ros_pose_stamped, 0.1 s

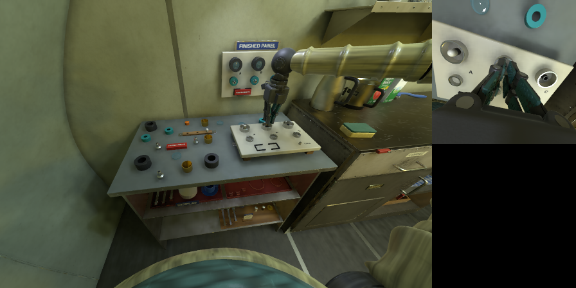R 682 -336 98, 0 0 -100, 1 -100 0, 8. Base. Head -8 40. Camera 134 -13 438, 76 -11 -64, -14 -99 0
pose: {position: {x: 0.6817, y: -0.3362, z: 0.0983}, orientation: {x: -1.000, y: -0.003, z: 0.002, w: 0.002}}
gripper: {position: 0.0075}
base: {forward: 0.0000, left: 0.0000, turn_left: 0.000}
head: {pan: -0.138, tilt: 0.700}

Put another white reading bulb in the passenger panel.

pose: {position: {x: 0.6822, y: -0.3358, z: 0.0909}, orientation: {x: -1.000, y: -0.003, z: 0.001, w: 0.002}}
gripper: {position: 0.0000}
